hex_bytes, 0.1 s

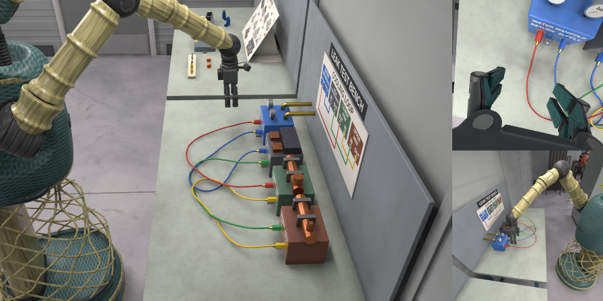R 30 924 1543, 4 100 1, 5 1 -100, 89. Base. Camera 1938, 1 61 79, 100 -1 0

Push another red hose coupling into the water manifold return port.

done
